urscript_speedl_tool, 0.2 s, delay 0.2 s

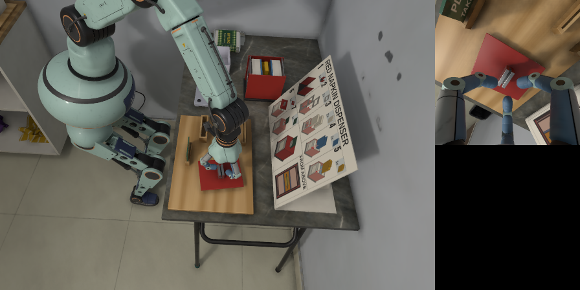R 54 842 502, -1 100 0, 99 0 12, 36, tips 0 -26 133, 22 13 133, -22 13 133. Base. Camera 901, 4 82 57, 100 -4 0

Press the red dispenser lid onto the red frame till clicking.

speedl(in_tool([0.003, 0.005, 0.045, -0.06, -0.01, 0.00]), a=5)
rq_move(191)
set_thumb([0.000, 0.000, 0.000])
set_index([0.000, 0.000, 0.000])
set_middle([0.000, 0.000, 0.000])
set_base([0.000, 0.000, 0.00])
